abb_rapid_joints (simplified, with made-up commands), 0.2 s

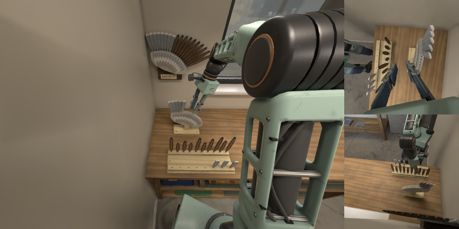R joints -32 25 -14 87 20 73 -121, 475 247 316, -13 20 -97, 73 68 4, 30. Torso joints 424. Base. Head 24 45. Camera -6 168 737, 65 29 -71, 41 -91 0
MoveAbsJ [-32.3,25.2,-14.5,87.1,20.2,73.0,-121.0], v10, fine, tool0;
g_MoveTo 30.0;
Set_torso [424.0];
Set_base [0.0,0.0,0.0];
Set_head [23.9,44.9];

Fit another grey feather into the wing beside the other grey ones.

MoveAbsJ [-31.4,19.7,-15.8,97.8,18.8,68.4,-120.6], v300, fine, tool0;
Set_base [0.0,-0.1,0.0];
